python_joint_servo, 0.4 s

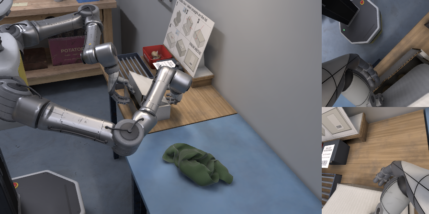R joints 62 40 -44 86 92 -73 78, 701 -51 96, -47 74 -49, 75 4 -66, 76, tips 11 5 133, 24 96 135, 7 97 135, -11 97 131. L joints 87 39 -79 128 73 -75 -80, 549 -31 101, 75 -25 -62, 64 2 77, 26, tips 15 -31 133, 25 -72 135, 7 -72 135, -11 -72 131. Torso joints 611. Base. Camera 211 -1155 924, 32 73 -60, 93 -37 4
right.servo_j([1.078, 0.700, -0.772, 1.498, 1.597, -1.277, 1.355])
right.gripper.move(0.076)
right.move_thumb(0.011, 0.005, 0.133)
right.move_index(0.024, 0.096, 0.135)
right.move_middle(0.007, 0.097, 0.135)
right.move_ring(-0.011, 0.097, 0.131)
left.servo_j([1.512, 0.688, -1.382, 2.240, 1.269, -1.311, -1.403])
left.gripper.move(0.026)
left.move_thumb(0.015, -0.031, 0.133)
left.move_index(0.025, -0.072, 0.135)
left.move_middle(0.007, -0.072, 0.135)
left.move_ring(-0.011, -0.072, 0.131)
torso.move(0.611)
base.move(0.000, 0.000, 0.000)

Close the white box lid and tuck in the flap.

right.servo_j([1.047, 0.720, -0.773, 1.569, 1.540, -1.226, 1.359])
right.move_thumb(0.011, 0.004, 0.134)
left.servo_j([1.503, 0.686, -1.386, 2.235, 1.267, -1.306, -1.407])
left.gripper.move(0.032)
left.move_thumb(0.014, -0.023, 0.135)
